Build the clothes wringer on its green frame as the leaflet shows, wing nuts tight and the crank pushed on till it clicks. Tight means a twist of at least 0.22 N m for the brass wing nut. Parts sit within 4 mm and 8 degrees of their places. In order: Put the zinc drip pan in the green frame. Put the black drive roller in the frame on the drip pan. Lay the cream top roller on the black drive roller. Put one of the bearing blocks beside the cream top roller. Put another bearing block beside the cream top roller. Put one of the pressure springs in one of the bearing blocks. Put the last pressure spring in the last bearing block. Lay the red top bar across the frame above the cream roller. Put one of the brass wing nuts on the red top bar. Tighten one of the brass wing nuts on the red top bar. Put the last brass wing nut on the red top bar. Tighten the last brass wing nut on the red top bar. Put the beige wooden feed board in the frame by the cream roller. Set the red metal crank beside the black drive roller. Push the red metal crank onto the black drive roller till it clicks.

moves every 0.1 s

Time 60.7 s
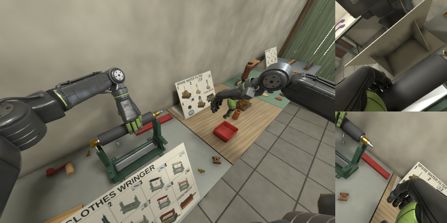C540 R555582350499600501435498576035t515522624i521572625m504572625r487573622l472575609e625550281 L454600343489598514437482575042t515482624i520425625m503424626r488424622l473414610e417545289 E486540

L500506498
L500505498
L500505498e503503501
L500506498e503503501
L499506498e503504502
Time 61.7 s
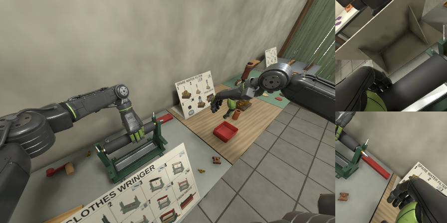C540 R555582350499600501435498576035t515522624i521572625m504572625r487573622l472575609e625550281 L454616343488598514437482575042t515482624i520425625m503424626r488424622l473414610e418554290 E486540

L500526498
L499527498
L500525498
L500522498
L500514498500500499500e507510501
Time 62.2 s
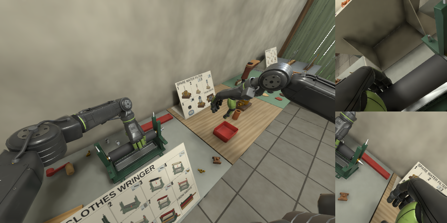C540 R555582350499600501435498576035t515522624i521572625m504572625r487573622l472575609e625550281 L454634343488598514437482576042t514482624i520425625m503424626r488424622l473414610e420563291 E486540

L500507498e507505503
L500501498
Lt501453480m502518494r500508499
hold
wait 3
L500495497
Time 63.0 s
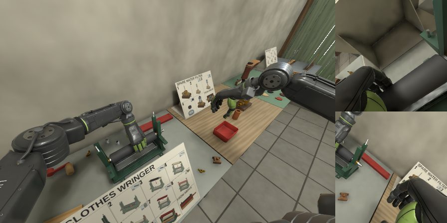C540 R555581350499600501435498576035t515522624i521572625m504572625r487573622l472575609e625550281 L454637343489598514437482575042t514482624i520425625m505424626r487424622l473414610e421564291 E486540

hold
hold
L500497498t500463488i500522495m500513496r500506499
Lt500487498i500507499m500505499r500502500l500499500
Lt500501500i500499500m500499500r500499500
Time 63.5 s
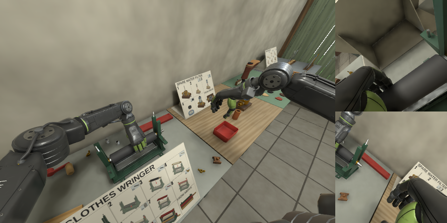C540 R555581350499600501435498576035t515522624i521572625m504572625r487573622l472575609e625550281 L454637343489598514437482575044t515483625i520424625m504424626r487423622l473413610e421564291 E486540

Lt500503500i500497500m500497500r500497500l500497499
Lt500504499i500495500m500495500r500495500l500495498
Lt500516499i500483500m500484499r500484500l500487495
Li500486500m500488499r500489500l500488495
L499500498t500508500i500494500m500493500l500493497
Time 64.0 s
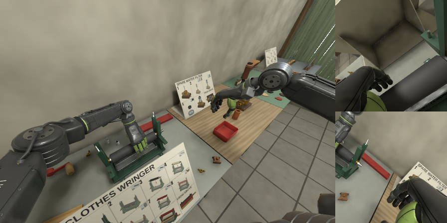C540 R554581350499600501435498576035t515522624i521572625m504572625r487573622l472575609e625550281 L454636343489598514437482576075t515499624i520408626m504410625r487410622l472401605e421564291 E486540

L499499498t500499500l500501500
L499491498m500501500l500505502
L499482498l500506503
L499474499l500503502
L499471499l500504502
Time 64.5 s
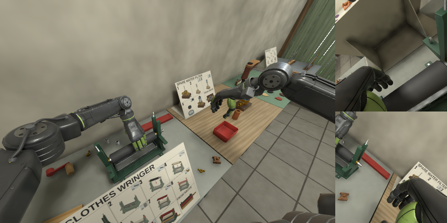C540 R554581350499600501435498576035t515522624i521572625m504572625r487573622l472575609e625550281 L454629343489598514437482576071t514496624i520411626m504411625r487410622l472406607e420561291 E486540

L499473498
L499478498e500486501
L499487498e502493502
L499495499e503498501
Le503502501
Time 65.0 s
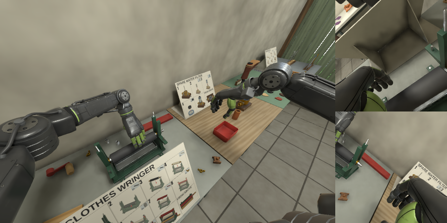C540 R554582350499600501435498576035t515522624i521572625m504572625r487573622l472575609e625550281 L454622343489598514437482576071t514496624i520411626m504411625r487410622l472409608e418556291 E486540

hold
hold
hold
L492495487501500500500t501502500i501498499m500498500r501498500l500498499
L483490476501499500500
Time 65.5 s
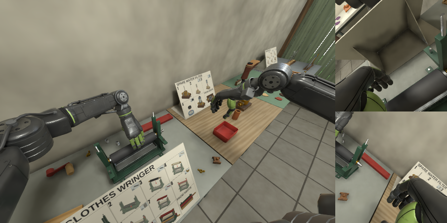C540 R554582350498600501435498576035t515522624i521572625m504572625r487573622l472575609e625550281 L452621340489598514437482575072t515497624i521410625m504410625r487409622l472409608e415555289 E486540

L477480471i500498500m500498500
L475470470501499500500t500501500
L474463471501499500500e466479476
L473461472500498499500e469480475
L471464471e470484472
